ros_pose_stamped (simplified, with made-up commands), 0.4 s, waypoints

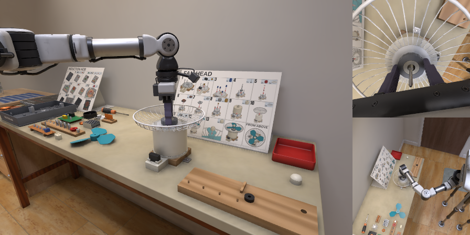R 797 24 939, 0 0 -100, -86 -51 0, 50. Base. Camera 314 -320 1140, 79 52 -32, 54 -84 -3
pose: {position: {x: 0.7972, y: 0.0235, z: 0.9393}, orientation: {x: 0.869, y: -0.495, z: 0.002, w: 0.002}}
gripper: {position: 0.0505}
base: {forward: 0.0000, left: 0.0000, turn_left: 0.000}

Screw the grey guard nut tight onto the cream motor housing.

pose: {position: {x: 0.7978, y: 0.0231, z: 0.9350}, orientation: {x: 0.582, y: -0.813, z: 0.001, w: -0.001}}
gripper: {position: 0.0407}
base: {forward: 0.0001, left: -0.0001, turn_left: 0.000}
